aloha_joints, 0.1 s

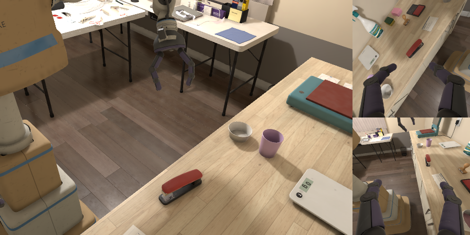R joints 33 51 -27 115 -67 18 148, 340 -139 252, 5 89 -46, 99 -11 -12, 126, tips 0 -74 146, 0 74 147. L joints 77 93 -71 132 -53 -2 163, 378 365 273, 56 -34 -76, -75 -60 -28, 72, tips 0 48 146, 0 -41 147. Torso joints 682. Camera 836 -174 701, -50 61 -62, 74 67 7
[1.336, 1.621, -1.241, 2.295, -0.925, -0.029, 2.841, 0.57, 0.000, 0.048, 0.146, 0.000, -0.041, 0.147, 0.574, 0.891, -0.463, 2.000, -1.176, 0.311, 2.576, 1.00, 0.000, -0.074, 0.146, 0.000, 0.074, 0.147, 0.682]

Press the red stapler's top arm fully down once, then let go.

[1.319, 1.399, -1.242, 2.191, -1.017, -0.110, 2.869, 0.49, 0.000, 0.040, 0.146, 0.000, -0.037, 0.147, 0.573, 0.892, -0.462, 2.001, -1.175, 0.313, 2.576, 1.00, 0.000, -0.074, 0.146, 0.000, 0.074, 0.147, 0.682]
